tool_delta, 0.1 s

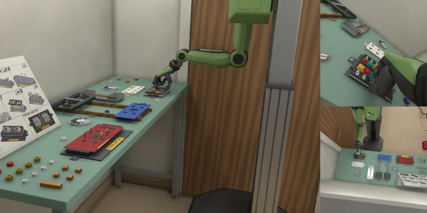R 22 429 1789, -1 100 1, -96 -1 28, 4, tips 18 32 107, 18 61 107, 7 43 74, -10 40 66. Base. Camera 454, 1 28 96, 100 -3 0

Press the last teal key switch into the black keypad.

R500498494501500500501t500500499i499503504m500500499r500500500 B500500500
